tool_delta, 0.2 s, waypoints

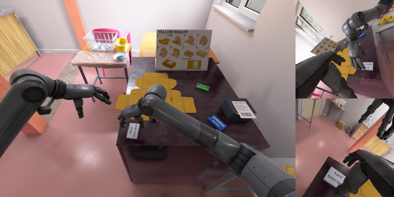R -73 544 349, 0 100 -1, -99 0 13, 77, tips 17 0 124, 28 94 125, 6 94 125, -17 93 121. L -217 412 347, 12 99 7, -81 14 -56, 96, tips 17 13 122, 29 -106 123, 6 -107 125, -18 -107 121. Base. Head 0 46. Camera 1476, 0 72 70, 100 0 0

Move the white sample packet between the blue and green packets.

R499499500500500500500t500500500i500500500m500500500r500501500 L500500500
